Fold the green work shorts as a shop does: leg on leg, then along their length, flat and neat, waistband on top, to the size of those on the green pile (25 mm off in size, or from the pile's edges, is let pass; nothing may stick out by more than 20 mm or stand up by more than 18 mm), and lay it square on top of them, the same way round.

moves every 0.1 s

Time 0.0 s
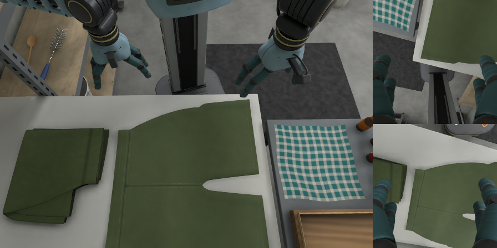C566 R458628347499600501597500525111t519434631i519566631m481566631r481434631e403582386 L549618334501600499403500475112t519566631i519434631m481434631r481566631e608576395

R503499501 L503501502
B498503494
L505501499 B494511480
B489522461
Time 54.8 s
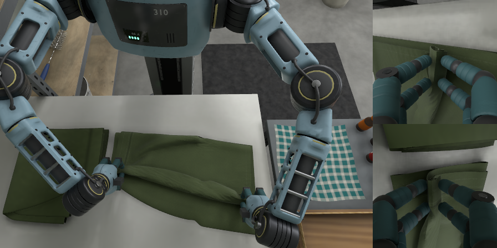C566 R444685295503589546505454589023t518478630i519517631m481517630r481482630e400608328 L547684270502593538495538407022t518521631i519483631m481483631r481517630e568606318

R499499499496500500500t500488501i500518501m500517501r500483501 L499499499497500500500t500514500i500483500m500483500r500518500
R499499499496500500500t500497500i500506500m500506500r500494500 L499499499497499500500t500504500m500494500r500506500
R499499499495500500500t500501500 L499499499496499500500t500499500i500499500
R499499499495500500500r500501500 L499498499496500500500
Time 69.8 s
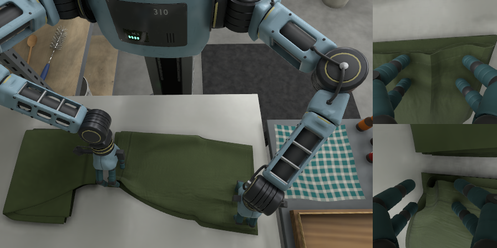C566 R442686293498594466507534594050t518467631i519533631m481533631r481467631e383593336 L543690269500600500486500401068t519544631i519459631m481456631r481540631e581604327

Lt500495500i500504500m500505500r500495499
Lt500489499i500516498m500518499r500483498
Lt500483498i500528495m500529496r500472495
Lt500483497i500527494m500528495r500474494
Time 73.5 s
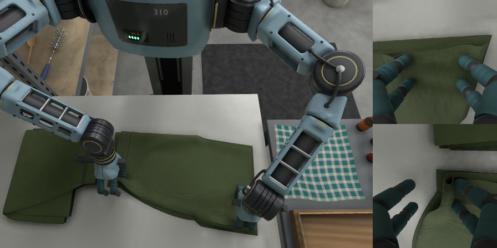C566 R444686285497594466507535594050t518467631i519533631m481533631r481467631e387595334 L542691266500600500486500401061t518539630i519461631m481462631r481540630e580604326

R500500490 L499499499t500492500i500512500m500511500r500488500
R500500490 L499499498t500484498i500524496m500524496r500475497
R500499489 Lt500478495i500533491m500533491r500466491
R500499489 Lt500484497i500523494m500523494r500477494
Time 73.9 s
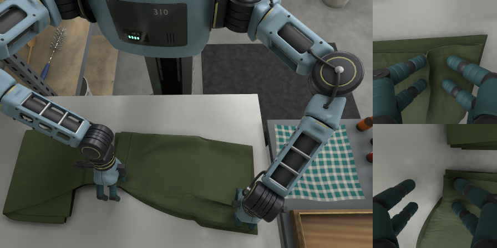C566 R444686282497594466507534594050t518467631i519533631m481533631r481467631e388595333 L542690265500600500486500401017t519520627i519487626m481487626r481513626e579604325

R500499489 Lt500492499i500510498m500510498r500490498
R499500489 Lt500498502i500499503m500499503r500501503
R499500489 Li500495504m500496504r500505504
R499500489 Lt500501502m500496503
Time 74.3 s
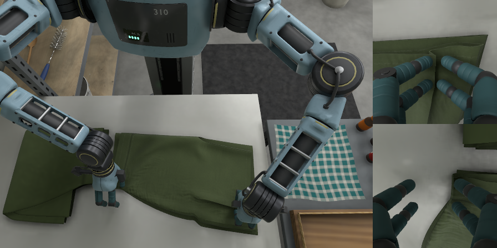C566 R443686278497594466507534594050t518467631i519533631m481533631r481467631e389596333 L542690265500600500486500401011t519516629i519489628m481489628r481511628e579604325

R499500490 Li500497502m500497502r500504502
R499499493 Lt500501501i500497502m500497502r500503502
Li500497502r500503502
Lt500501501m500497501
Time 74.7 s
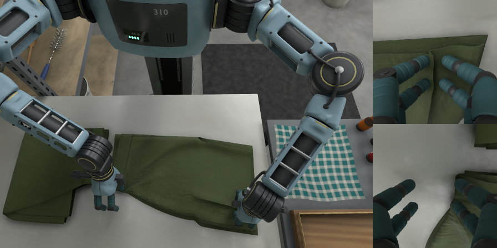C566 R443686275497594466507535594050t518467631i519533631m481533631r481467631e390597332 L542690265500600500486500401015t519517630i519485630m481485630r481515630e579604325

Li500498501
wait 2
R500496500 L500499501r500501500
R500492499 L500497501
R500487499 L500495501
R499484499501500499500 L499493501
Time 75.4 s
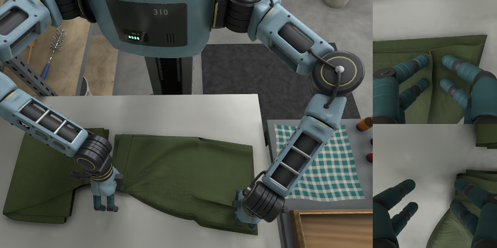C566 R443684275497594466507535594050t518467631i519533631m481534631r481467631e390596333 L542690265500600500486500401016t519517631i519485630m481484630r481516630e579604325

R499481500502501499500m500499500e500489502 L499492501
R499479501503503499500e500489502 L499491501t500505501i500493501m500493501r500507501
R501477507506505499500 L500491501t500517501i500481501m500481501r500519501
R501480509507506499500 L500492501t500517500i500482500
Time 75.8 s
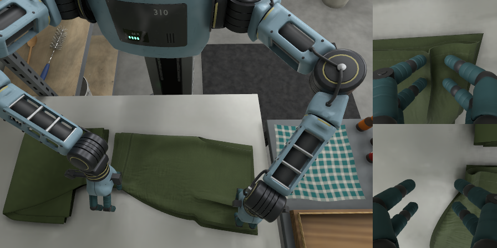C566 R443678275497595469510531594050t518467631i519533631m481533631r481467631e389592334 L542687265500600500486500401030t519524632i519478631m481478631r481523631e580603326

R501487508 Lm500487500
hold
Lt500501500
hold
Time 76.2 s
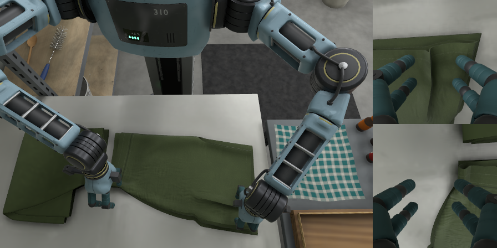C566 R444675277497596473514527595050t518467631i519533631m481533631r481467631e389591334 L542686265500600500486500401053t519535631i519466631m481465631r481534631e580603326

hold
L500499503503500500500
L500499506506500499500
L500499507509500499500
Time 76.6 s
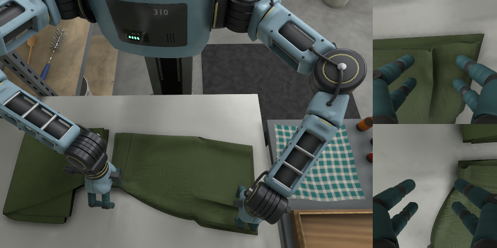C566 R444675277497596473514527595050t518467631i519533631m481533631r481467631e389591334 L543686266501600504486504401054t519535631i519465631m481465631r481535631e579603325

L500500507510500499500
L500500506510500499500
L500500506510500499500
L500499505509500499500
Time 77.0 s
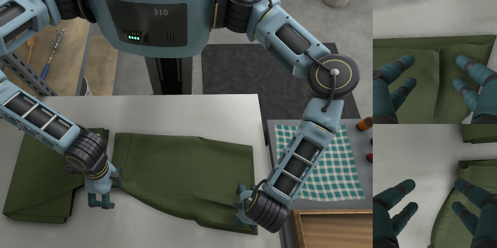C566 R444675277497596473514527595050t518467631i519533631m481533631r481467631e389591334 L543686268502599515486516402054t519535631i519465631m481465631r481535631e576604323

L500499504509500499500
L500500503509500499500
L499500503509501499500
L499501502
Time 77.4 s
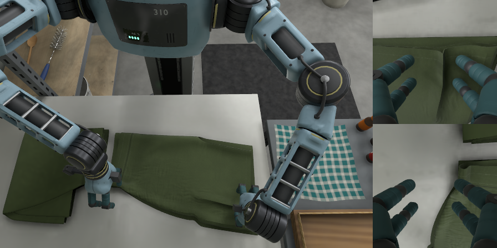C566 R444675277497596473514527595050t518467631i519533631m481533631r481467631e389591334 L543686269504597526486526404054t519535631i519465631m481465631r481535631e572605320

L499502501503500499500
L500503501
L500504502
L500504502500500500500
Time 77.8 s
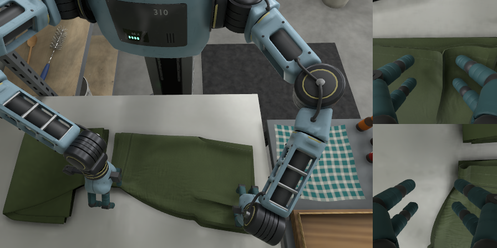C566 R444675277497596473514527595050t518467631i519533631m481533631r481467631e389591334 L543688269504596527486528405054t519535631i519465631m481465631r481535631e570606319

hold
L500501500
hold
L499500499
L499500498r500501500
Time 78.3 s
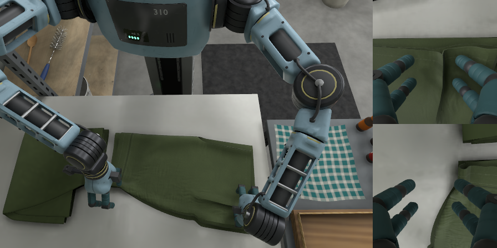C566 R444675277497596473514527595050t518467631i519533631m481533631r481467631e389591334 L543688269504596527486528405053t519535631i519465631m481465631r481534631e570607319

L499500497
L499500496t500501500
L499500495r500502500
L499500495
